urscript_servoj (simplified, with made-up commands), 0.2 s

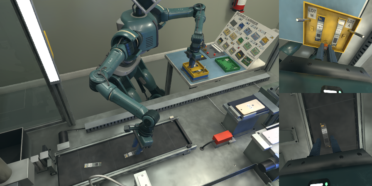R joints 102 89 -115 82 -104 90 127, 317 -647 34, -23 -25 -94, -74 67 0, 32. L joints 97 32 -103 114 92 -79 -54, 389 93 56, 0 0 -100, 71 -70 -1, 13. Torso joints 345. Base. Camera 555 -1099 894, -31 65 -69, 90 43 -1
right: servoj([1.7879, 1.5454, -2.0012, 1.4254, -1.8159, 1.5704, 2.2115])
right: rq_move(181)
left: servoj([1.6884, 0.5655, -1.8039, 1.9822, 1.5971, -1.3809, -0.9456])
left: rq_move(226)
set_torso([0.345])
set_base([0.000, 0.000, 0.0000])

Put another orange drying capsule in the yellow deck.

right: servoj([1.7887, 1.5460, -2.0006, 1.4271, -1.8169, 1.5710, 2.2111])
left: servoj([1.6818, 0.5645, -1.8080, 1.9810, 1.5892, -1.3759, -0.9448])
left: rq_move(236)
set_base([0.000, 0.000, -0.0001])
